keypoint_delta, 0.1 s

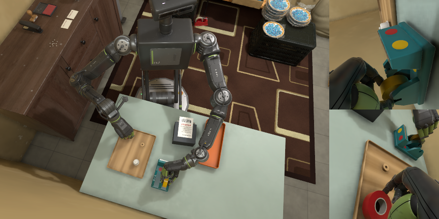R -172 1035 274, -10 99 -12, 77 1 -63, 37, tips 15 7 125, 15 74 125, 6 44 69, -10 40 61, -21 40 55. L 41 993 25, -35 44 -83, 93 7 -35, 8, tips 14 -31 124, 15 -62 125, 7 -45 63, -10 -43 56, -22 -41 51. Base. Camera 1065, 3 93 38, 100 -4 0

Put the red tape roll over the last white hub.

R504487481512499495486499510t501522498i502480495m500500497r500500497l500500498 L501496501506500498495499502t500505500i500495500m500500501r500501500l500500500 B500500500
